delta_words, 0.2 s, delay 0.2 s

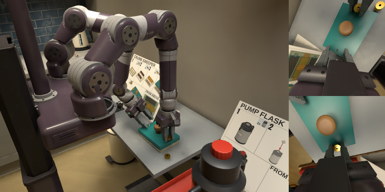R 75 619 784, 0 100 0, 89 0 46, 24. L -16 609 899, 53 84 -2, -56 33 -76, 45. Base. Camera 673, -2 46 89, 100 5 0

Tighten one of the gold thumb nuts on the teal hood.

R left 1 away 1 cw 53 close 10 L down 3 tipaway 0 open 1 B500500500
